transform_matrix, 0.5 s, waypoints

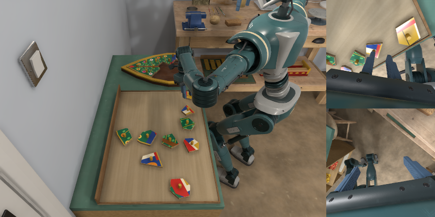R 356 -323 290, 0 0 -100, 0 -100 0, 110. L 214 369 89, -24 5 -97, -21 -98 0, 28. Base. Camera -256 1040 801, 49 -51 -71, -73 -69 0
right matrix: 1.000 -0.001 0.000 0.356 -0.001 -1.000 0.001 -0.323 0.000 -0.001 -1.000 0.290; gripper: 0.110
left matrix: 0.947 -0.212 -0.240 0.214 -0.205 -0.977 0.052 0.369 -0.246 0.000 -0.969 0.089; gripper: 0.028
base: 0.000 0.000 0.000

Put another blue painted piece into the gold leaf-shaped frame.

right matrix: 1.000 -0.001 0.000 0.356 -0.001 -1.000 0.000 -0.323 0.000 0.000 -1.000 0.290
left matrix: 0.951 -0.151 -0.269 0.171 -0.145 -0.989 0.041 0.398 -0.272 0.000 -0.962 0.086
